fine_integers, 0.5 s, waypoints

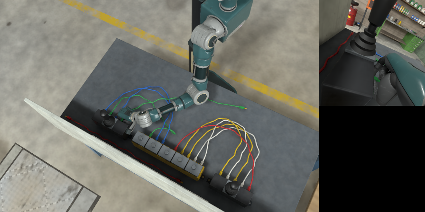R -89 -674 48, -22 -25 -94, -96 -10 25, 1, tips 12 36 105, 18 57 108, 6 45 63, -10 43 56, -22 41 51. Base. Camera 608 -846 1760, -33 21 -92, 70 71 -9
-8860,-67357,4765,21012,-18475,30,55,1186,3553,10539,1833,5732,10844,628,4483,6291,-977,4253,5621,-2185,4145,5118,0,0,0

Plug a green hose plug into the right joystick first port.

-9013,-66748,4650,22364,-16469,702,350,1136,3303,10575,1816,5975,10876,628,4485,6283,-985,4270,5591,-2118,4061,5197,4,-24,6
